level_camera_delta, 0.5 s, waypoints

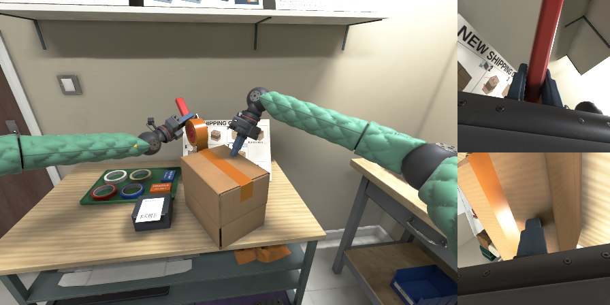R 20 338 690, -42 86 -28, 72 51 47, 0. L -166 259 863, 61 -25 75, 36 -76 -55, 22. Base. Camera 571, 0 44 90, 100 0 0

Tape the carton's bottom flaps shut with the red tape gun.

R500505500500500499500 L519477472517500511478 B500500500
